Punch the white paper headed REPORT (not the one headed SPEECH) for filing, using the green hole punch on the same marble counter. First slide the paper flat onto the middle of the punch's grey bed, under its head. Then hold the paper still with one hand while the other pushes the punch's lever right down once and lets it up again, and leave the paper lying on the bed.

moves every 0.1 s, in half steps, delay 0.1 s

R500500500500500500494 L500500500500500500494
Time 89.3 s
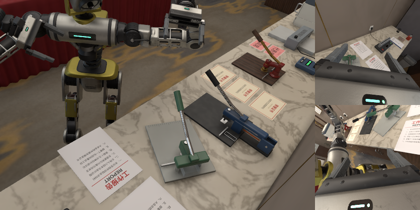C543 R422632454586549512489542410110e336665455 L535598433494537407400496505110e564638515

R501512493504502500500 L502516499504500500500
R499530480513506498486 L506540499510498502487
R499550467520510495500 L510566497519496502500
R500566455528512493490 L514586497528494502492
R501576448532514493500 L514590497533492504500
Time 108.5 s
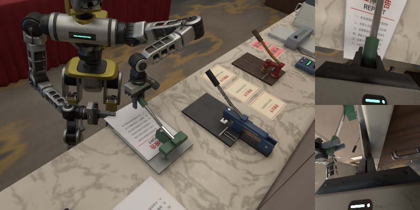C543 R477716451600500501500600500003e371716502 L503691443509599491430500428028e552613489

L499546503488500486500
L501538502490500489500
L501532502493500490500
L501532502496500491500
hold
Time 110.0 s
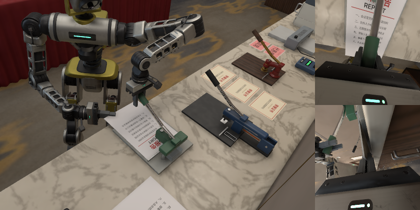C543 R477716451600500501500600500003e371716502 L503684443502600499430500429028e553612491

R500500500500500500500 L500492500
hold
hold
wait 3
R500502500
hold
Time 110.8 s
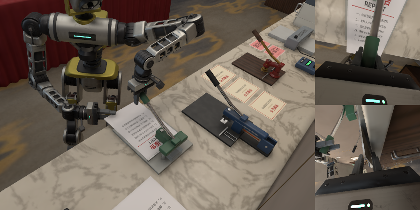C543 R477716451600500501500600500024e371716502 L503682442498600502430500429028e553612492

hold
hold
R487500500
R469500500500500500510 L503500501500500500500
R451496500500500504500 L518500504500504500500e513520513
R441488498499500507526 L538500508500510500500
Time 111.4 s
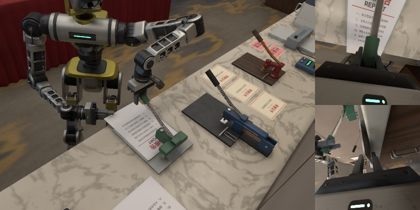C543 R475716451600500501500600500024e369716503 L503682442498600502430500429028e553612492

R445480501500500513500 L563500509498516501500
R452474502500500518521e446484491 L581500504500520500500
R457472499498500519500 L586500497500522500500
R457472499498500519522 L586500493500522500500
R458472501501500520500 L583500487500522500500
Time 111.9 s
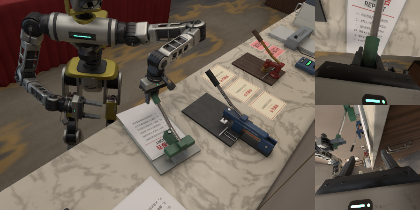C543 R459710452599513500487599499076e354712501 L518682445499600502418500442028e560624502

R460474500501500520512 L584500480500522500500
R466478499501498515500 L582500472499522498500
R475484499501498511500 L578500468499522498500
R487492500 L565500469499518498500
R497498499499500503500 L550500475499512498527
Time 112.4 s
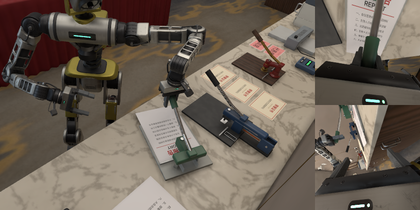C543 R449704452596529501471596500110e343706497 L538682440499600503407500462028e562631507

L528500484499506498500
L511492490497502499540
L499454498500500500518
L498412501500500500528e495476494
L499396498
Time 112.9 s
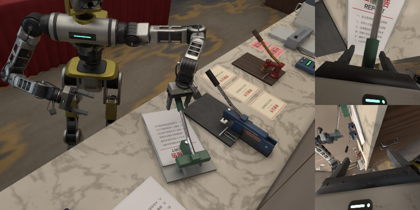C543 R448704452595530501470595500110e343706496 L544680437499600502405500468073e562628506

R500500500 L502398499500500500514
L502414499
L500436500
L500468500
L499490498
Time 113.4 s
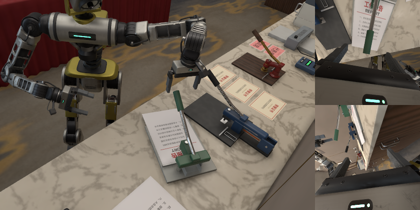C543 R448704452595530501470596500110e343706497 L544653437499600502405500468110e559618504

hold
hold
hold
hold
hold
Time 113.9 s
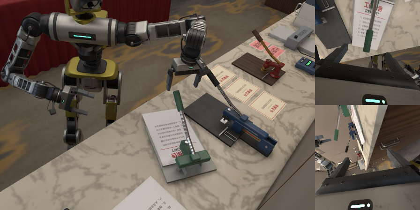C543 R448704452595530501470595500110e343706497 L544652437499600502405500468110e558617503

hold
hold
hold
hold
hold
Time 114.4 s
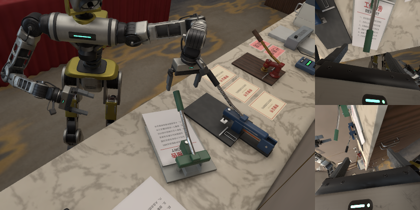C543 R448704452595530501470595500110e343706497 L544652437499600502405500468110e558617503

done
